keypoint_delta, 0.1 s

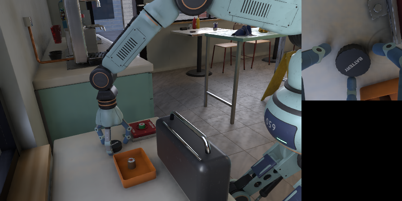R -161 441 668, -1 100 -1, 85 0 -52, 75, tips 0 -45 146, 40 23 147, -39 22 147. Base. Camera 458, -2 39 92, 100 6 0

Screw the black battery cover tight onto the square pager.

R500500500508500495492500505t500504500i496497500m504498500 B500500500
